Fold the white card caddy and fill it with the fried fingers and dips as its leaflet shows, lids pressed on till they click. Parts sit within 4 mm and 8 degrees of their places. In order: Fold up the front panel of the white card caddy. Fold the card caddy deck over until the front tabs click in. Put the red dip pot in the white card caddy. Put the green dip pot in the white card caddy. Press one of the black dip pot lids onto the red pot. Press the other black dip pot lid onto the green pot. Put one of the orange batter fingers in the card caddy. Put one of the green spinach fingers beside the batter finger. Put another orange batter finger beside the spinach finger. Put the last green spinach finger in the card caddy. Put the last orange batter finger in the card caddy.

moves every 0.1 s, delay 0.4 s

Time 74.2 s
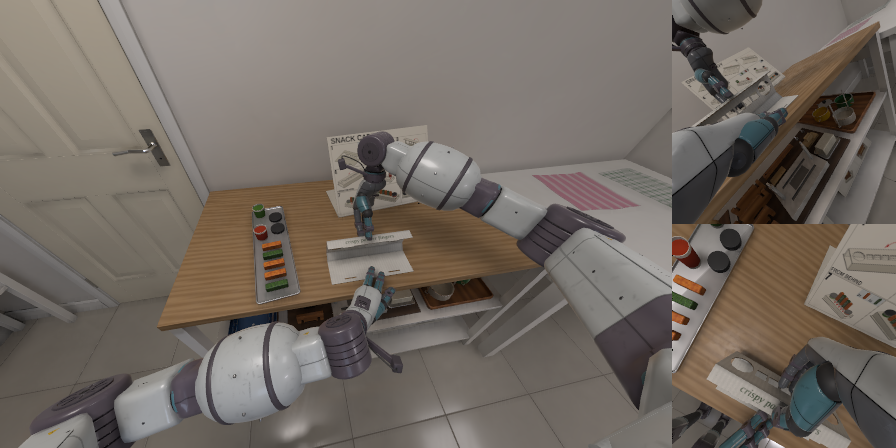C543 R524623370509563423489577562031t522533653i529584654m506586654e612581326 L521656324505598519469520407036t573372592i537322619m506310625e397626262

R498522515508500502500t500506499i500498500m500499501
R499516512509500502500t500506499i500496499m500498500
R499510508507500501500t501505499i500496499m500497499
Rt502503500i500499500m500499500
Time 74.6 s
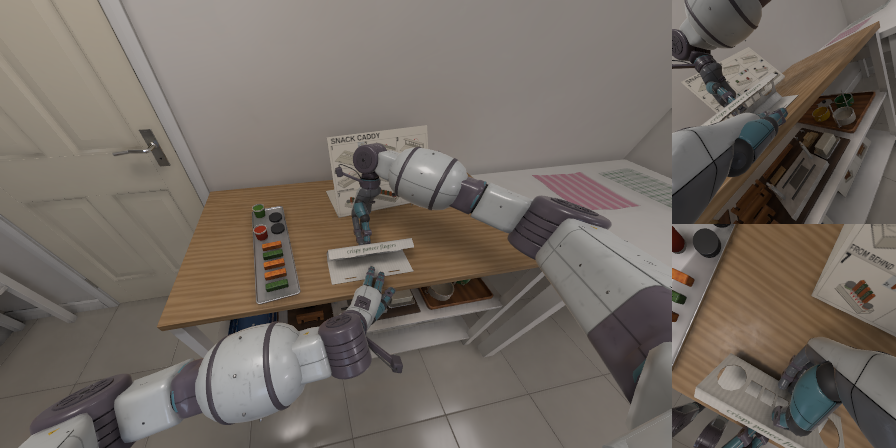C543 R523632373510556418490583555028t522534653i529582654m506583653e607578329 L521656324505598519469520407036t573372592i537322619m506310625e397626262

hold
Lm500525523
hold
hold
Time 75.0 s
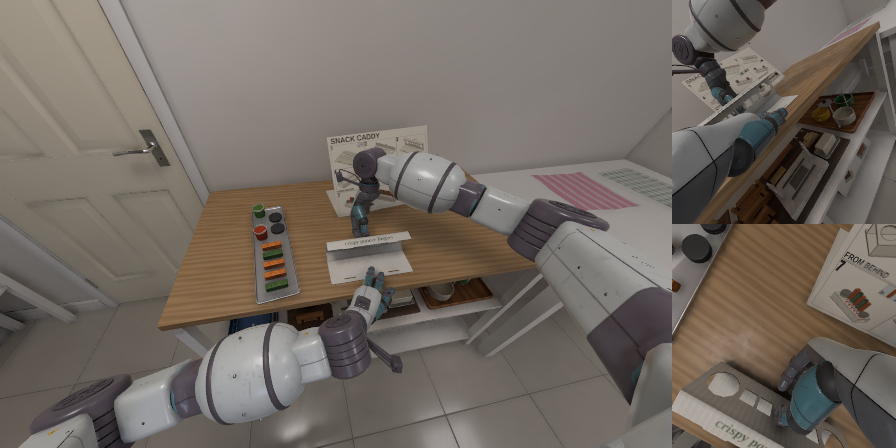C543 R522637378509563423488577562022t520536652i529578653m506580653e607580329 L520656324505598519469520407036t573372592i537322619m506310625e397626262

Lm500524521
R499504501 Lm500523521
hold
R500503500503501501500
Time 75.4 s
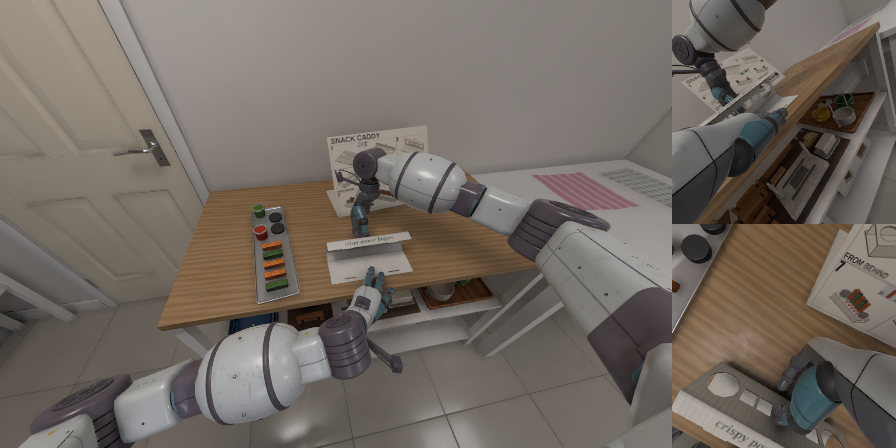C543 R522637378509564423488577563023t520536653i529579654m506580654e607580329 L520656324506598519469520407036t573372592i537322619m506310626e397626262

R500502499505501501500 Lm500523520
R500502498506500501500t502501499i500501500 Lm499523520
R500502498505500501500t501498500i500503500m500502500
R500502497504500501500t502494501i500506501m500504501 Lm499525521
R500502496503500501500m500504500
R501502494500500500500t502495501
R502502492498500500500m500501500
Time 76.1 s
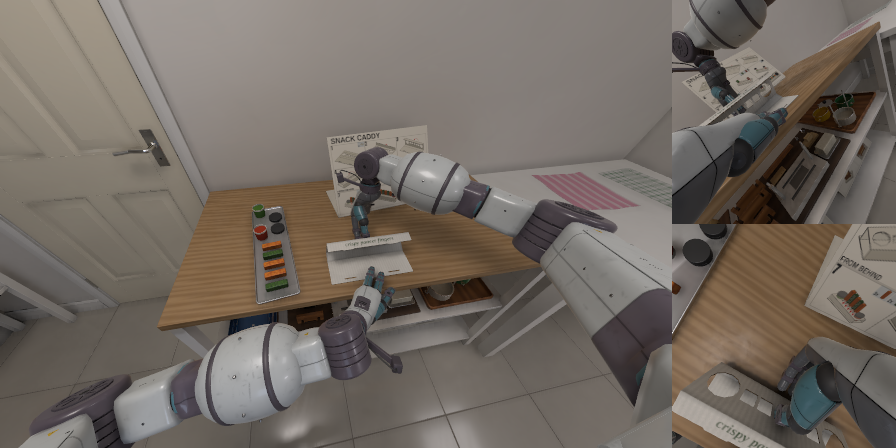C543 R522636377508567427488574566023t520536653i529579654m506581654e610579328 L520656324506598519469520407036t573372592i537322619m507310626e397626262

R502502490498500500500t503497500
R502502489
R502502488
R501501489t503497501
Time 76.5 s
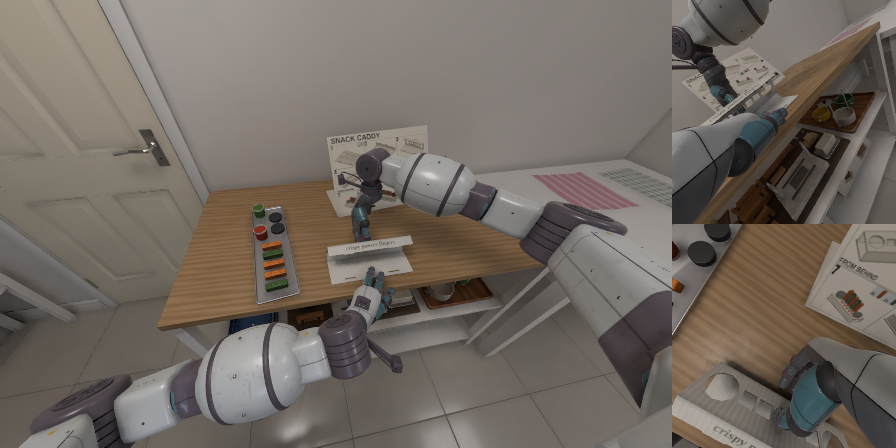C543 R523636375508569428487572568033t520532653i529585655m506585654e612579326 L520656324506598519469520407036t573372592i537322619m506311626e397626262

R501501490t503496501
R500502492m500501500
R500502495
R499502498t503494501i500502500m500502501
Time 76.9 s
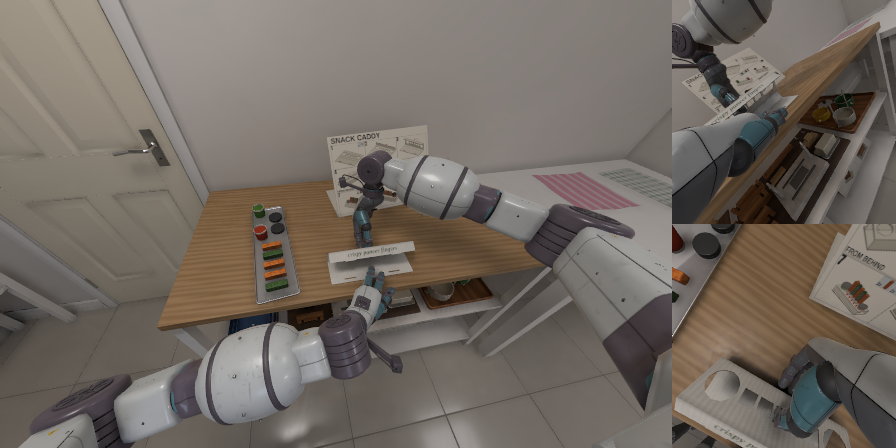C543 R524636371508568427487573567032t521532653i529585655m506584654e615580324 L520656324506598519469520407036t573372592i537322619m506311626e397626262

R498502506t504494501 Lm499524521
R496501516t504493501e490497508
R494500526501501500500 Lm500523521
R493500530t502500500i500497500m500498500 L499512501
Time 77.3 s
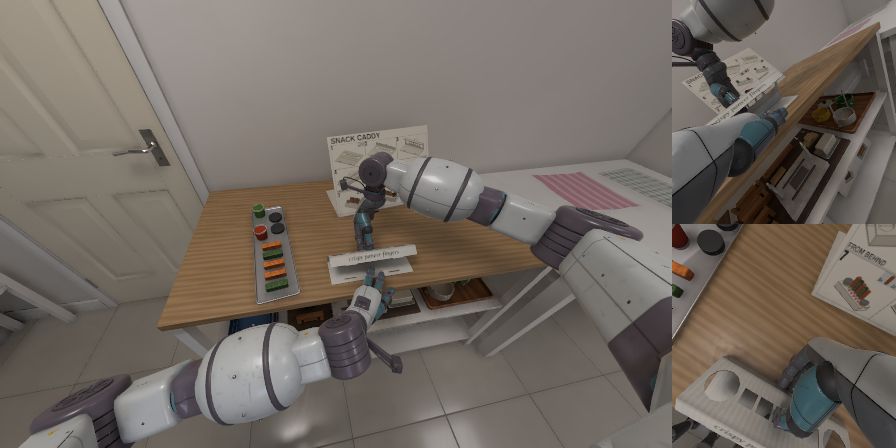C543 R524636368508569428487572568034t521531653i529585655m506587654e617580323 L520656324506598519469520407035t573372592i537322619m506311626e397626261

R495501528t501507499i500497499m500498499 L501503504
R496502524501500500500t502519497i500491498m500494498 L504494508m500524521
R498503522t501512498i500496499m500498499 L505486512490499503500
R499503519t501506499 L504480512m500516513e513487525
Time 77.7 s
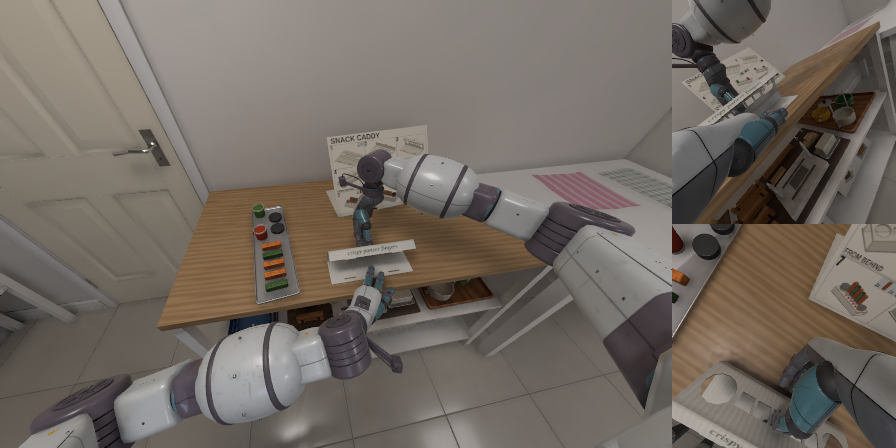C543 R523636374508568427487573567041t521525654i529587655m506587655e613579326 L520656324505598519469520407036t573372592i537322619m506310625e397626262

R500502512t500503499i501500500m500499500 L501475506m501512509e508486523
R500500506t499499500i500503501m500501501 L500474499m501503502e504488517
Rt499498501i500503501 L499483497m501487489
Rt499498501 Lm500482484
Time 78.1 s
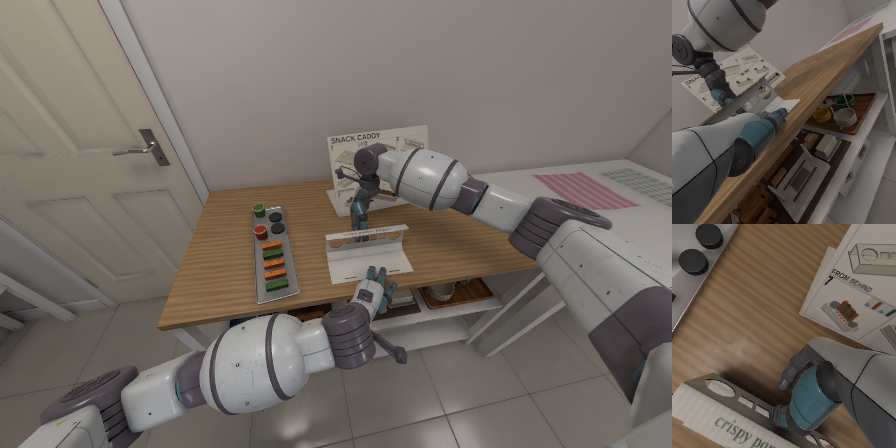C543 R522636383508569428488573567026t522535653i529580653m506583653e607579329 L522651326505598517470517406030t573372592i537322619m505322637e400625265

Lm500484485
Lm500490490
R500500501t499500500
R499498502
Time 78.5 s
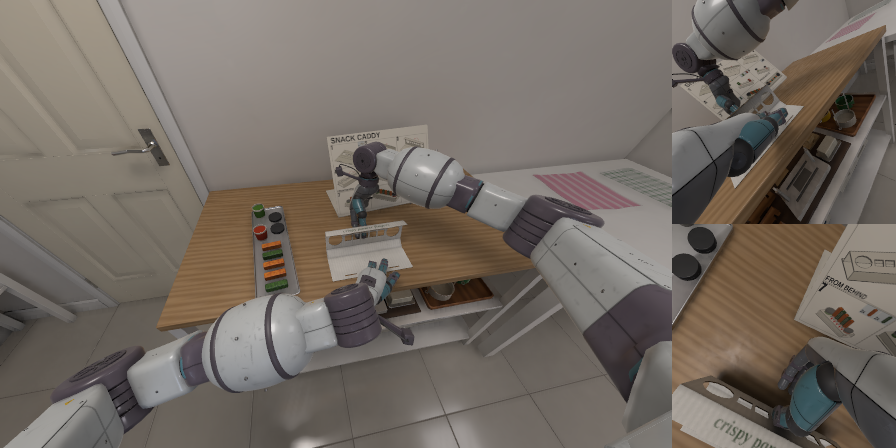C543 R522636386508569428488572568029t522533653i530582654m506583654e605578330 L522642326503599511470512405027t573372592i537322619m506328642e402620272

R499496505 L500500500
R498497509
R498499511t500501500
R498500507
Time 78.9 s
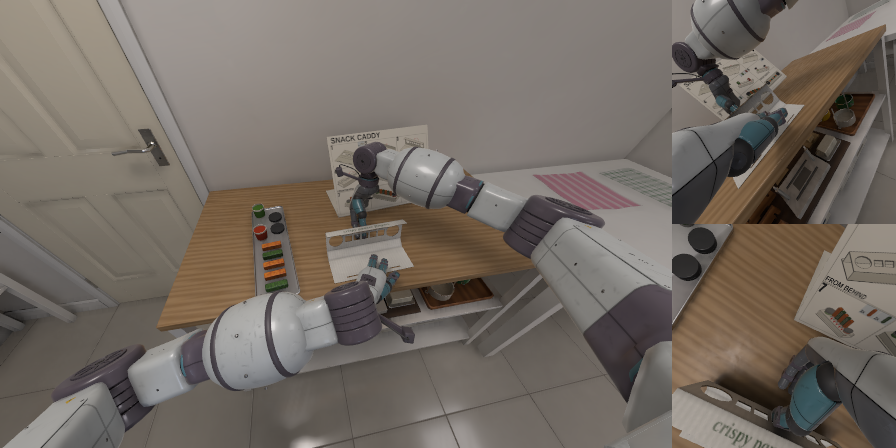C543 R522636386508569428488572568031t521532654i530583654m506583654e605578330 L522642326503599510470511405035t572372592i537322619m506311626e402620272

hold
hold
hold
hold
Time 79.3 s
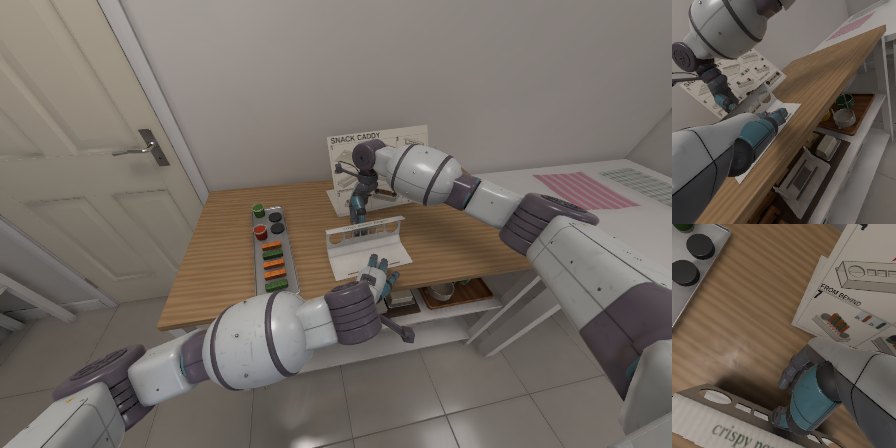C543 R521635389508569428488572568030t521532654i530583654m506583654e603578331 L522642326503599510470511405035t572372592i537322619m506311626e402620272

Rt501501499
R500500500
hold
hold
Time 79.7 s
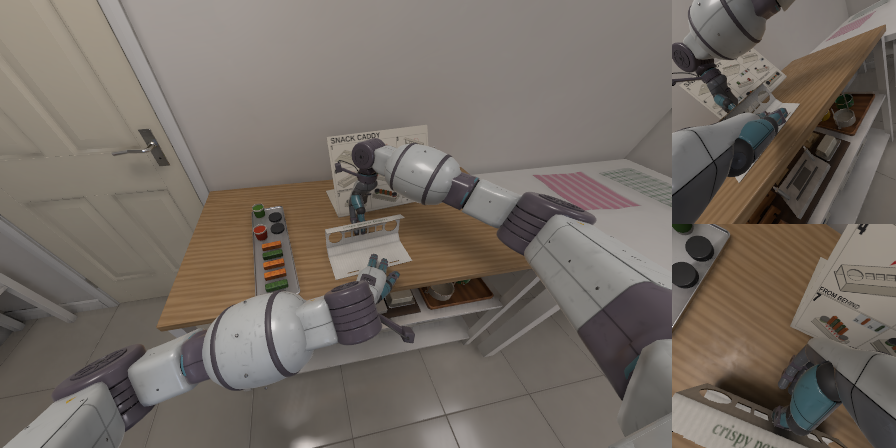C543 R521635390508569428488572568030t521533654i530583654m506583654e602578331 L522642326503599510470511405035t572372592i537322619m506311626e402620272

hold
L502507507500497500500
L504514515500494500500
L506520519500493500500
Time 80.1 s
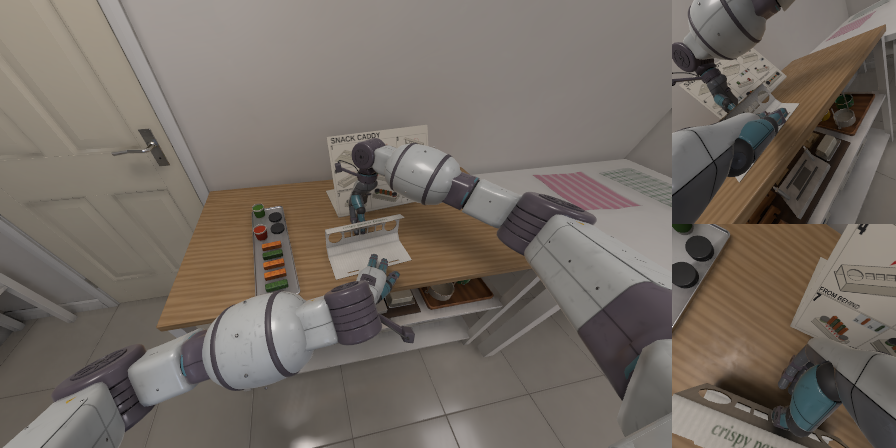C543 R521635390508569428488572568030t522533653i530583654m506583654e602578331 L522642326503599510470511405035t572372592i537322619m506311626e402620272

L505522519500493500500e512507500
L503523513e507506498
Rt500500501 L501522506e502505494
L500522500e499506491
R500499499 L499522499e499506492
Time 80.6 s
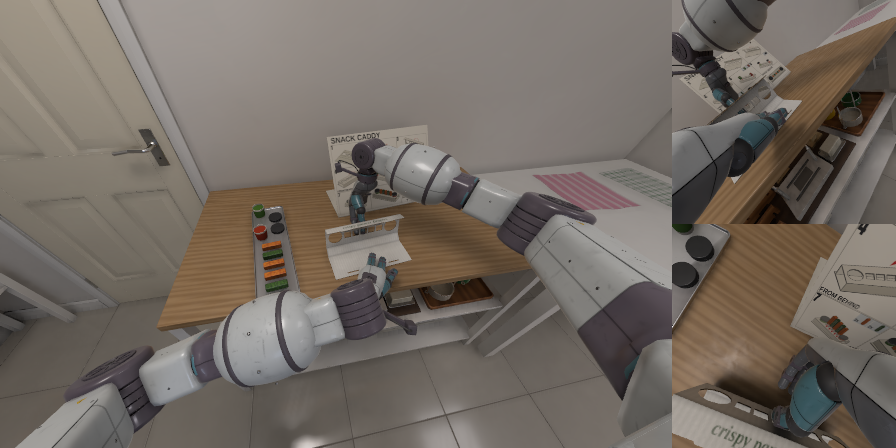C543 R521635390508569428488572568029t522533653i530583654m506583654e602578331 L523647331502599510476510403035t572372592i537322619m506311626e406623272

R502499499t500499500 L499519499i500501500m500503505e499505495
R504497499 Lm500504506e501502499
R504495500 L500510501494500501500i500504505m500506508
R503494500t500498500 Li501504505m500509512
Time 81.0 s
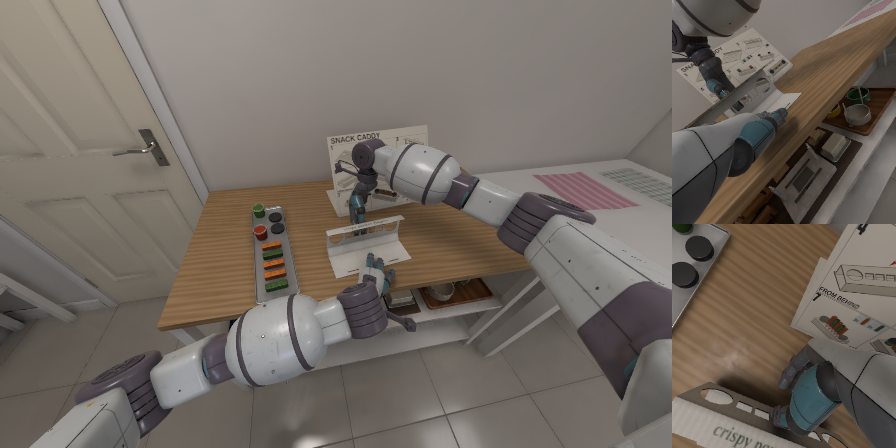C543 R521635390508569428488572568029t521534653i530583654m506583654e602578332 L524655335502599512480512403038t572372592i537321618m506306620e407625270

R501493501 L499509500i501504505m500509512
R500493502 Li501505506m500509511
R499496502 Lm500510511
Li500505506m500510511
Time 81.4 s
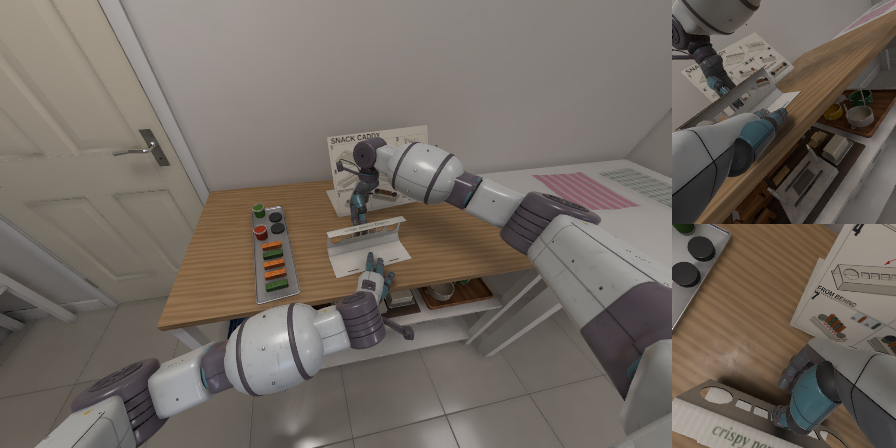C543 R522633389508569428488572568029t521534653i530583654m506583654e604577331 L524657335503599516480517403041t572372592i537319614m506304617e407626268

Li500505507m500511512
Li500506507m500512512
Li500507508m500512512
Li500506507m500511511
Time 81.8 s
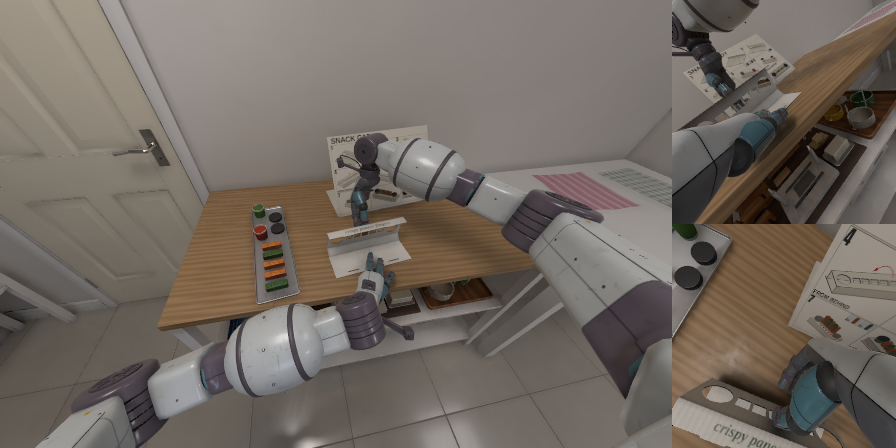C543 R522631389508569428488572568030t521533653i530583654m506583654e604576332 L524657335503598517480518404039t572372592i538320616m506305620e407627268

Li500507508m500512512
Lm500514514
Lm500515515
Li500508509m500517517
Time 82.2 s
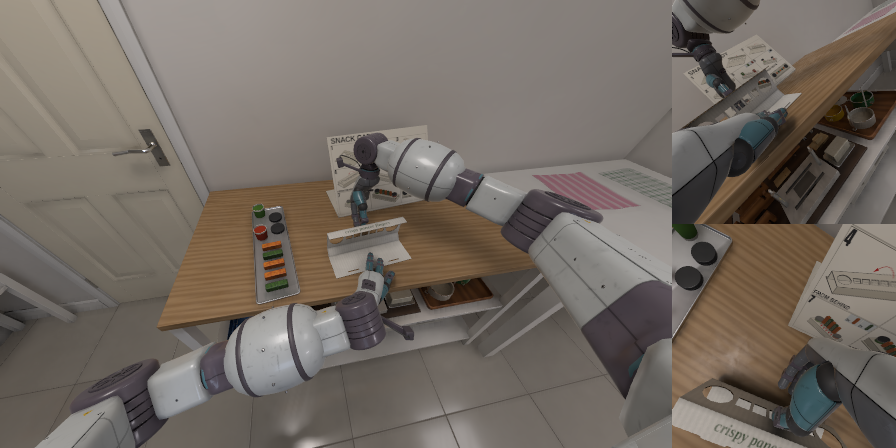C543 R522631389508569428488572568030t521532653i530583654m506583654e604576332 L524657336504598518480518404039t572372592i538321617m506306620e406626268

Lm500518518
Li500508509m500519518
R499501505 Lm500519519
R496501511 L499512497i500508509m500520519
R493504516t500500501 L500507499m500516517
R492509518t500501500 L501497504491499502500i500507508m500516517
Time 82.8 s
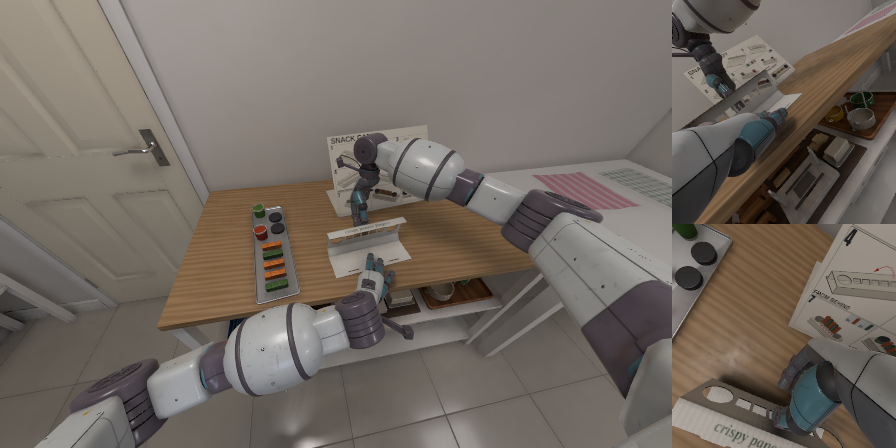C543 R522631389508569428488572568030t521532653i530583654m506583654e604576332 L524656336504598518480518404037t572372592i538322619m506308621e406626268

R494510515t500501500 L502486507i500506506m500515517e510490519
R497506508 L502476508493499502500i499506506e510486522
L502472499i500499498e508488518
L503474484i500494494m500507506e506494509
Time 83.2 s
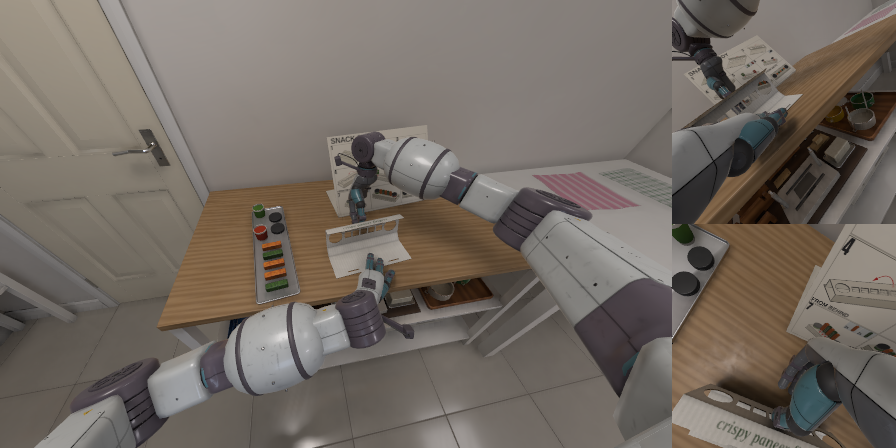C543 R520632394508569428488572568031t521532654i530583654m506583654e601576333 L525655336504598517480518404035t572372592i538324621m506310624e407626268

L502482479i500493492m500490491
L501491487m500487487
Lm500487487
hold
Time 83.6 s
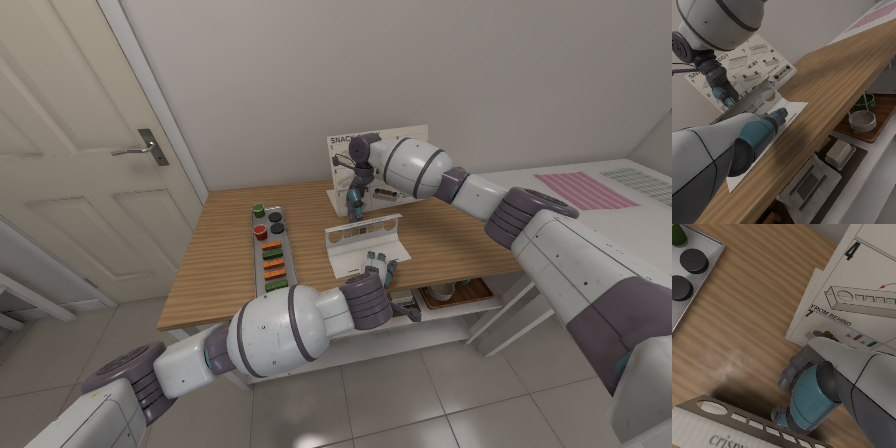C543 R519634396508569428488572568029t521533653i530583654m506583654e596577334 L525646336502599512481512403025t572372592i537329626m506324639e409622274

Lm500498497
hold
hold
R500499499
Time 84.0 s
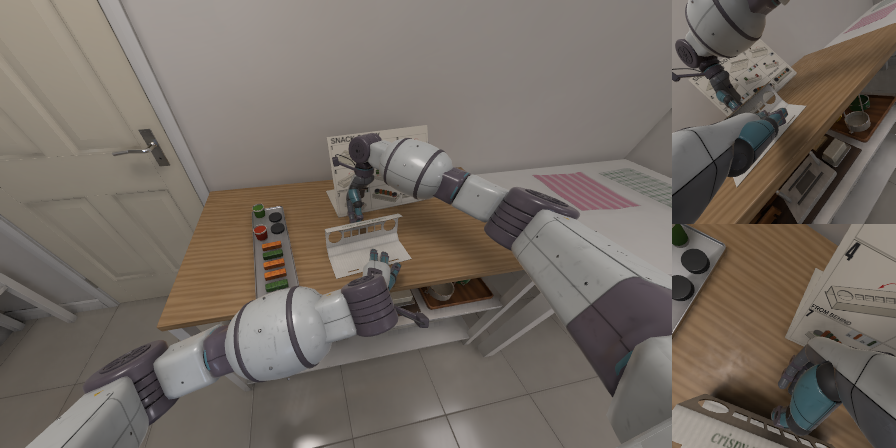C543 R519634396508569428488572568029t521533653i530583654m506583654e597577334 L526643332502599511481511402035t572372592i537323620m506312628e410622275

hold
hold
hold
R498504494503497501500t500504500i500497500m500497500 L501507488
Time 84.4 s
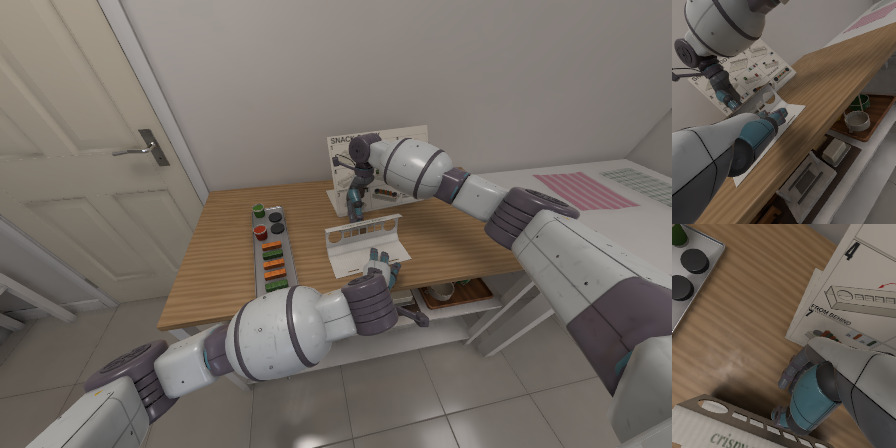C543 R519634396508569428488572568029t521533653i530583654m506583654e597577334 L526643332502599511481511402035t572372592i537323619m506311626e410622275

R496507488506494502500t500506500i500495500m500496500 L501513477
R496509484508492502500m500495500e517502492 L502521472e497512485
R497507484508493502500t500505500i500495500m500495500 L502523477
R499503485505495501500t500501500i500499500m500501500 L501527487
R503498484t500508498i500495499m500498499 L500526495
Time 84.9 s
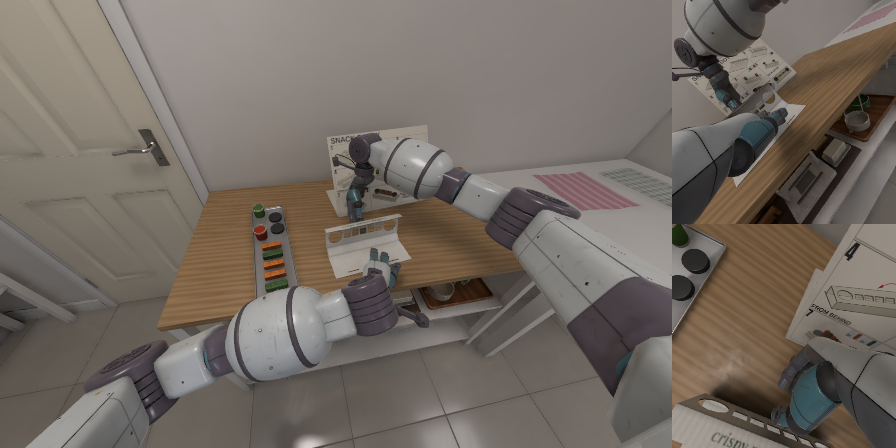C543 R519634395508570429486571569029t521534653i530583655m506583654e598577333 L526643330502599511481511402035t572372592i537323619m506311626e410623274

R505493484t500501500i500499500m500499500 L499517500
R506494483t500504499i500498499m500499500 L499509500m500502503
R506497484t501509497i500494498m500497499 Li500501502m500502504
R505501485t502516495i500489497m500495498 Lm500503505
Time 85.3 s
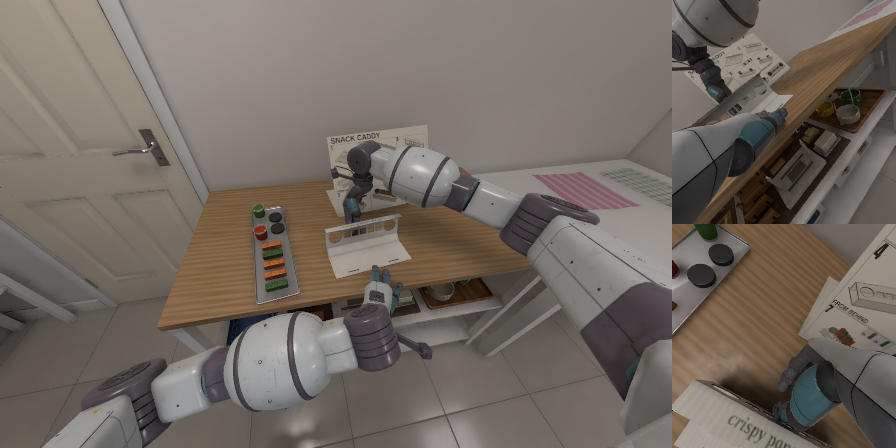C543 R518637389514577438478563574017t522540653i530577655m506577654e604578331 L526652322502599511481511402035t572372592i537323619m506311626e409628268

R503502491t501512496i500492498 Li500502503m500505507
Rt500505498i500497499 Li500502502m499508509
Rt499486504i500506502m500502502 Li500503503
Rt499486504i500506502m500503502 Lm499508509
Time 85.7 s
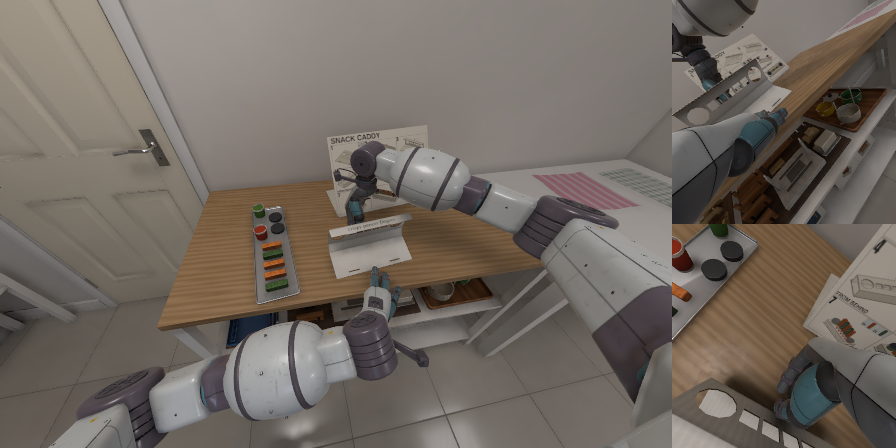C543 R520634383514578438478563574009t522546652i530574653m506576654e610578328 L526656322502599514481514403039t572372592i537321617m507306620e408629265

hold
Rt499494502 Li500502503m499508509
Rt500498500 L500504499495500501500m499509510
Rt500501500 Li500503503m499510511
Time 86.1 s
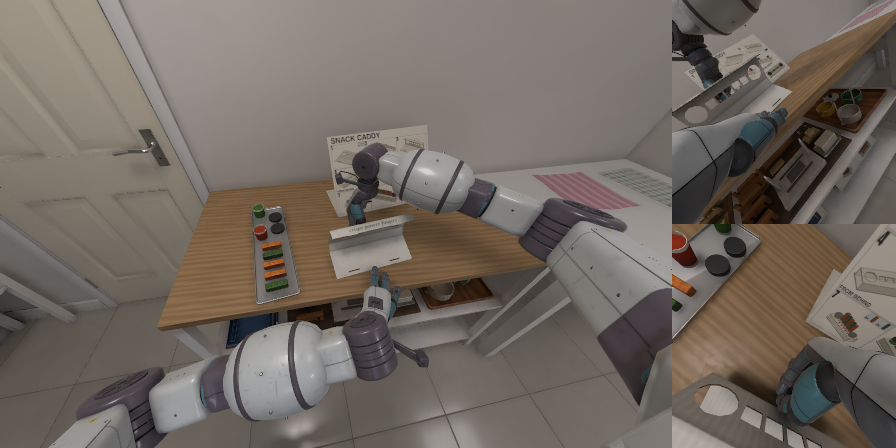C543 R521635380514577438478563574000t522552650i530569653m506572653e612578327 L526656322503599514481515403038t572372592i538322618m507306621e408629265

Li501502502
R499501503 Li501502502m500510511
R498501507 Li501503503m500511512
R496502512
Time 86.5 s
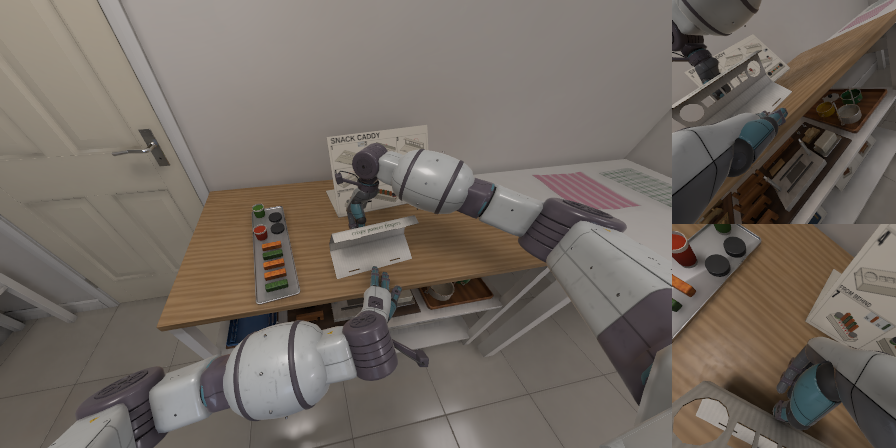C543 R520635380514577438478563574015t521539654i530574654m506575654e611578327 L526656322502599514481514403038t572372592i537322619m506307621e408629265

R496503514 Lm500511513
R496504514 L499506499m500512513
R496504514 Lm500513514
R496504514 Li500502503
